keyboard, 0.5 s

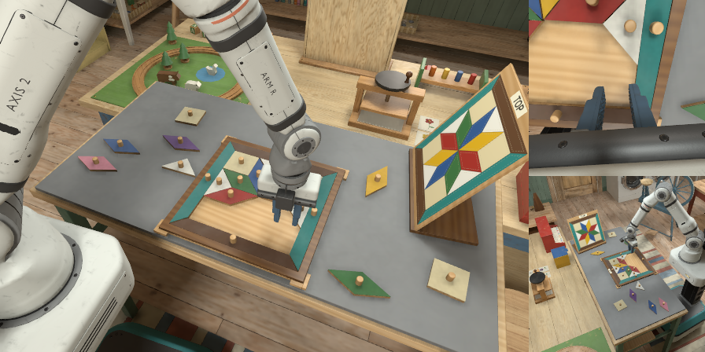R 49 601 458, 0 100 0, 97 0 -25, 27. Camera 680, 0 72 69, 100 -1 0

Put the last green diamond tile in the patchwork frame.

> d99 f1 s82 q2
